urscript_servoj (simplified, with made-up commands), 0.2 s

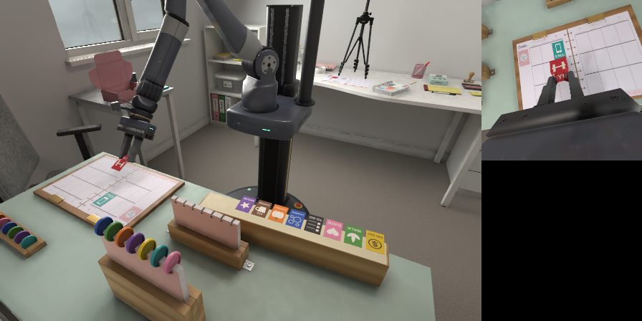R joints 33 50 98 95 20 55, 549 -224 878, 63 1 -78, 4 -100 2, 26. Torso joints 541. Base. Camera 977 421 1293, -74 -41 -53, -48 88 -1
servoj([0.5750, 0.8754, 1.7030, 1.6602, 0.3568, 0.9647])
rq_move(194)
set_torso([0.541])
set_base([0.000, 0.000, 0.0000])

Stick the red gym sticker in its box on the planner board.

servoj([0.6253, 0.9669, 1.5835, 1.4828, 0.3863, 1.1280])
rq_move(193)
